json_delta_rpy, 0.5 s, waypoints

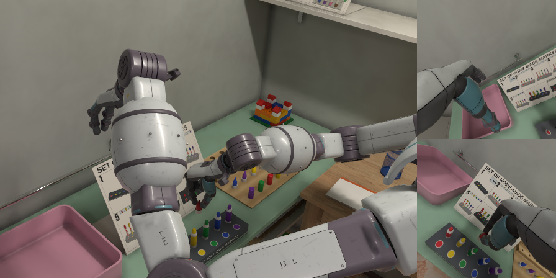R 644 113 188, 1 -1 -100, 99 12 1, 0, tips 22 44 153, 24 73 155, 9 56 79. L 752 316 464, 0 0 -100, -100 0 0, 119, tips 22 14 152, 30 -130 154, 6 -130 154. Base. Camera 22 889 1050, 52 -67 -54, -77 -64 6

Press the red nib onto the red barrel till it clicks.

{"right": {"position": {"x": -12.9, "y": 96.3, "z": -3.0}, "thumb": {"thumb_x": 2.3, "thumb_y": 11.0, "thumb_z": -3.1}, "index": {"index_x": 1.5, "index_y": -10.7, "index_z": -3.3}, "middle": {"middle_x": 0.0, "middle_y": 0.1, "middle_z": 0.1}}, "left": {"position": {"x": -0.1, "y": 0.0, "z": 1.0}, "rotation": {"roll": -0.1, "pitch": -0.1, "yaw": 0.0}}, "base": {"forward": 0.1, "left": -0.1, "turn_left": 0.0}}
